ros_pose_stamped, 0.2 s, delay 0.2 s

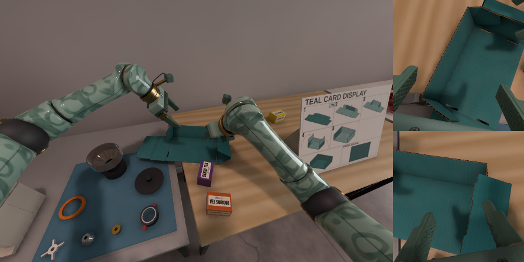R 569 -5 115, 51 26 -82, 46 -89 0, 60. L 609 159 151, 24 -52 -82, -95 -29 -9, 102. Base. Head 9 43. Camera 193 13 475, 72 11 -68, 15 -99 0
right_pose: {position: {x: 0.5691, y: -0.0050, z: 0.1147}, orientation: {x: -0.926, y: -0.225, z: -0.294, w: 0.070}}
right_gripper: {position: 0.0604}
left_pose: {position: {x: 0.6091, y: 0.1587, z: 0.1514}, orientation: {x: 0.759, y: -0.577, z: 0.265, w: 0.141}}
left_gripper: {position: 0.1015}
base: {forward: 0.0000, left: 0.0000, turn_left: 0.000}
head: {pan: 0.149, tilt: 0.751}

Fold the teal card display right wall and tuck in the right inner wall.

right_pose: {position: {x: 0.5694, y: -0.0055, z: 0.1143}, orientation: {x: -0.926, y: -0.225, z: -0.294, w: 0.070}}
left_pose: {position: {x: 0.6265, y: 0.1071, z: 0.1069}, orientation: {x: 0.704, y: -0.660, z: 0.232, w: 0.123}}
left_gripper: {position: 0.1075}
head: {pan: 0.148, tilt: 0.750}
